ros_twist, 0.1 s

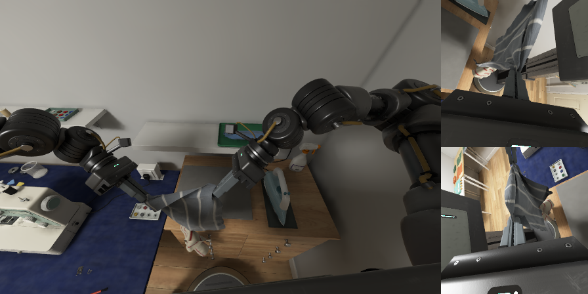R 313 -19 1307, -26 69 -67, 87 -13 -47, 2. L 344 195 1253, -43 -67 -61, -87 13 47, 2. Base. Head -5 45. Camera 132 -6 1645, 70 -6 -71, -9 -100 0

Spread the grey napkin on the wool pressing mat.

right_twist: {linear: {x: 0.000, y: 0.000, z: 0.000}, angular: {x: 0.00, y: 0.00, z: 0.00}}
right_gripper: {position: 0.003}
left_twist: {linear: {x: 0.000, y: 0.000, z: 0.000}, angular: {x: 0.00, y: 0.00, z: 0.00}}
left_gripper: {position: 0.003}
cmd_vel: {linear: {x: 0.000, y: 0.000}, angular: {z: 0.00}}
head: {pan: 0.00, tilt: 0.00}
